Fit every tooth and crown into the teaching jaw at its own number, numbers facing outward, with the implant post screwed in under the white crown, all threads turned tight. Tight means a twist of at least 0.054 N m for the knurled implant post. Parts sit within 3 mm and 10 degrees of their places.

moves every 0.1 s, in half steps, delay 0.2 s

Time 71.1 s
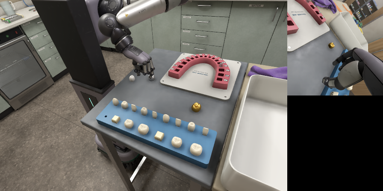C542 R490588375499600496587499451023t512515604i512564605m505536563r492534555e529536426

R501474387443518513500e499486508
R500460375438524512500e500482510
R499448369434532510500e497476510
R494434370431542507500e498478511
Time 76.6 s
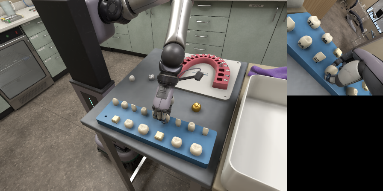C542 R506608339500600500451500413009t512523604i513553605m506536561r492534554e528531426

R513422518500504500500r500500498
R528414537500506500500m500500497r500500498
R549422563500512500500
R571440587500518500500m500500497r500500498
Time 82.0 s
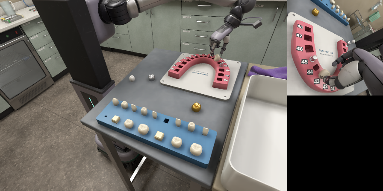C542 R570597416501600500404501471018t512518604i513561605m506535558r492535551e535542472

R384488425500480500500m500501502
R380492423500476503500
R379496421500472503500
R379498421498466501500
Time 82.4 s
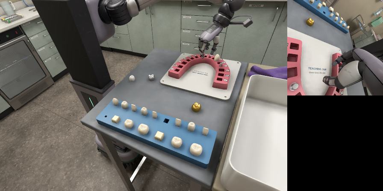C542 R554593405501600501407502464019t512518604i513562605m505536562r492534555e533537476

R379500421498462501500
R379498421498458501500
R379498421498456501500
R379498421498456501500
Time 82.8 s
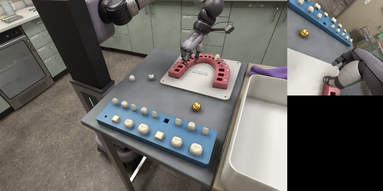C542 R534593392501600501415502447019t512518604i513562605m506537562r492534555e532533476

R379498421497458500500
R379498421496462501500
R379500421496466501500
R379502421497472502500
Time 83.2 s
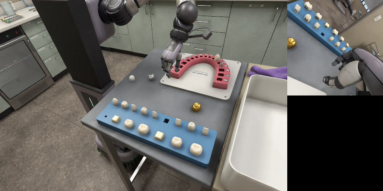C542 R515592378501600502431502428019t512518604i513562605m506537562r492534555e530524467

R379506421498476501500
R383514423498482501500
R400526438498488501500e423454376
R422536455500492503500e454492403
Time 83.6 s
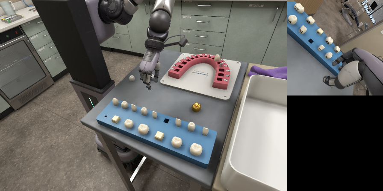C542 R495592365501600501445501417019t512518604i513562605m506537562r492534555e524511448

R443542467e498534431
R465548478497496502500e523554450
R481554487e531560461
R493550493e528552473
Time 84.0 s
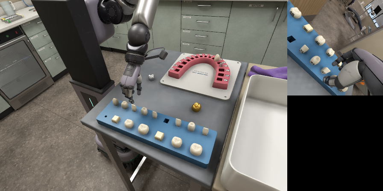C542 R480598356501600501450502414019t512518604i513562605m506537562r492534555e514507430

R497540500e523544484
R498522501e517530493
R500510503
hold
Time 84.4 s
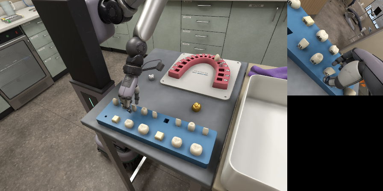C542 R478606354500600500451500413019t512518604i513562605m506537562r492534555e519516424

hold
hold
R499500506t501505500i500494500
R499502506502500499500e507508503
Rt500505500i500494500
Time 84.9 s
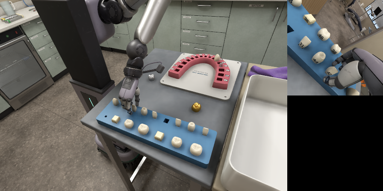C542 R478608354500600500451500413019t512518604i513562605m506537562r492534555e520518424

Rt500504500i500494500
Rt500504500i501494500
Rt500504500i501494500
Rt500504500i501495500
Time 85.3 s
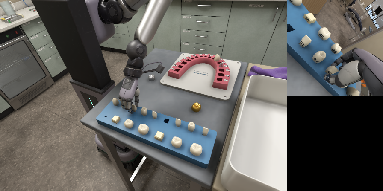C542 R478608354500600501451501413010t513523604i513555606m506537562r492534555e521519424

Rt500503499i500495498
Rt500507498i501491497m500500498r500500498
R500498503t501511496i502488495m500500497
R500490503r500500497
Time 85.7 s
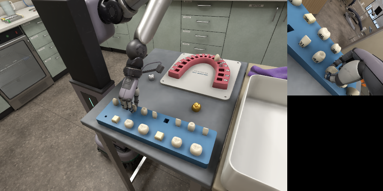C542 R478608354500600501451501413007t513525605i513552606m506537562r492534555e521519424

R500478503t501512497i502488496m500500497e504496512
R500458503r500500498e509494523
R502440506m500500497r500500498e516496537
R516422516e528500561
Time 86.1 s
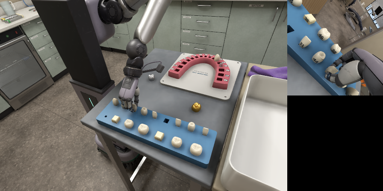C542 R478607354500600501451501413006t513526604i513551605m506537559r492534552e521519425

R534414528500504500500m500500497r500500498e533500582
R562422550500508500500e537504608
R587440568500510500500m500500498r500501498e535514627
R605464583500512500500e533528638
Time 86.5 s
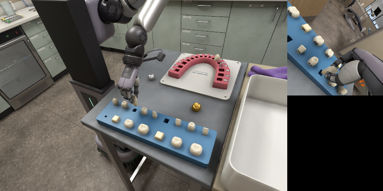C542 R481596356501600500451501413006t513526605i513551605m506537556r492534550e525518434

R612482587500516500500m500501498r500501498e526540638
R615494591500520500500
R616498589501522502500
R616500589501526502500r500501499
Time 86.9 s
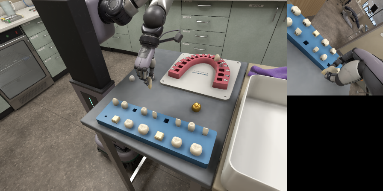C542 R497588368501600500445500417006t513526605i513551605m506537554r492535548e530521456

R616500589501528502500
R616502589502530499500
R616500589502530499500
R619500590502530499500
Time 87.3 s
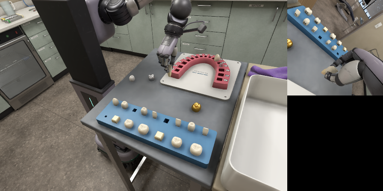C542 R516588382500600500434499425006t513526605i513551605m506538553r492536547e531532475

R619500590502526499500
R619500590502522499500e496532522
R619500590502520499500
R619500590500516497500
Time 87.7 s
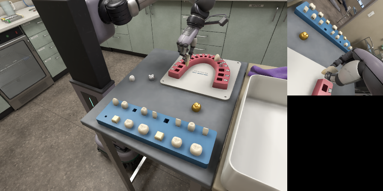C542 R535588397499600499422499438006t513526605i513551605m506538553r492536546e530539485

R618502588500514497500
R610508584503510498500
R598516573503506498500
R571532553
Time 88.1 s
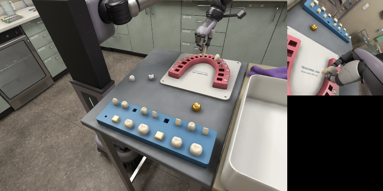C542 R555588412499600499416498446006t513526605i513551605m506538553r492536546e529543487

R542546532t502512496
R518546515
R506536505e502524499
R500522503e503518498
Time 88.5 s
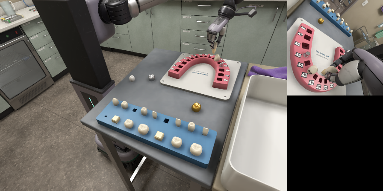C542 R568593421499600499414499449006t513526605i513551605m506538553r492536546e531546484

R498510501
hold
hold
hold
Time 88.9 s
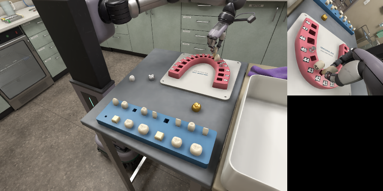C542 R569598422500600500414500448006t513526604i513551606m506538553r492536546e531549484

hold
hold
R497498500
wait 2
R496500498499502498500
R494502499500502497500
R494506499
R496510501
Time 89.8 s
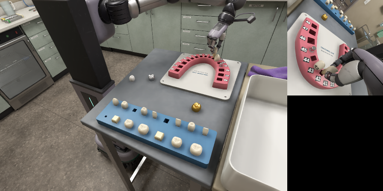C542 R569598422500600500414500449006t513526604i513551606m506538553r492536546e531549484

R496516501
R497520500
R497522500
R498522501
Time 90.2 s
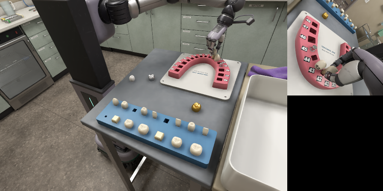C542 R569601422501600500414501449006t513526604i513551606m506538553r492536546e531549484

R498522501
R498518501
hold
R497504500
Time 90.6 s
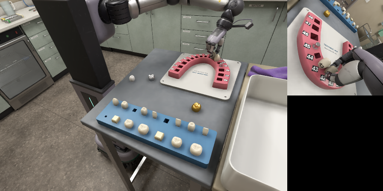C542 R569605422501600500414501449006t513526604i513551606m506538553r492536546e531551484

hold
hold
Rt501506498i501494498
R498498501t500501500i500500501
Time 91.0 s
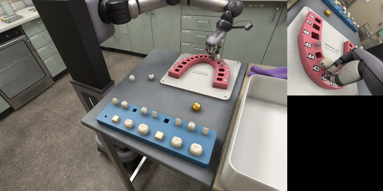C542 R569606422501600500414501449006t513526604i513551605m506538553r492536546e531551484

R498496501t500499500i500502500
R498492501t500497500i500502500
R497486500t500496500i500503499
R497474500t500493500i500508499m500500502r500499502
R495458496t500495500m500499505r500498505
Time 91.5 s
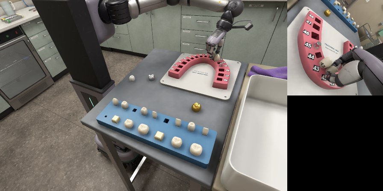C542 R569605422501600500414501449009t513524604i513553606m506538553r492536546e531551484

R494444487m500498506r500498507
R484444460500498500500m500499506r500499505
R472450429500494500500i499500500m500500505r500500504e509482474
R459466397500490500500e514490461
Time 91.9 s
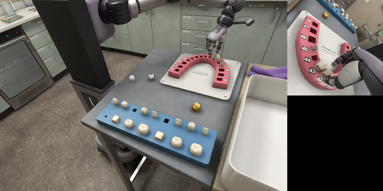C542 R568600421501600500414501449018t513518604i513561605m506537557r492534551e531548484

R453478377500488500500e518496449
R449488367498484501500
R446494364498480501500
R446498364497476500500
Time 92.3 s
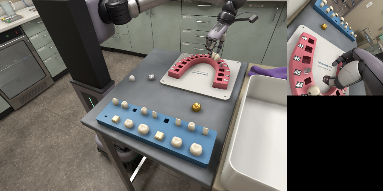C542 R563593407501600501416501445018t513518604i512561605m506537562r492534555e533546478

R446498364499474498500
R448498363500470500500
R447498361498468501500
R448498363498466501500e502496406
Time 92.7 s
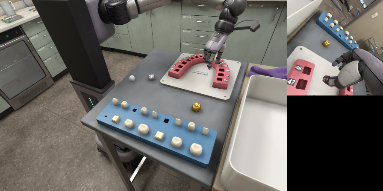C542 R555593384501600501424501435018t513518604i512561605m506537562r492534555e536544467

R448500363497468500500e497502402
R448498363497472500500
R448500363497476500500
R448504363499480498500
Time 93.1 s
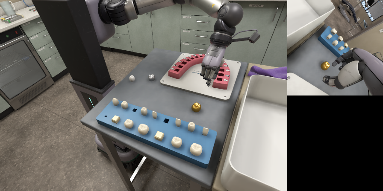C542 R546593360500600501437501422018t513518604i512561605m506537562r492534555e537543451

R450512366499484498500
R455528380499488498500
R463546402497490500500
R475558437
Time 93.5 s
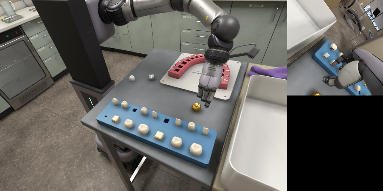C542 R538593337500600501447501415018t513518604i512561605m506537562r492534555e533545431

R487564468499496498500
R496554491
R500542500
hold
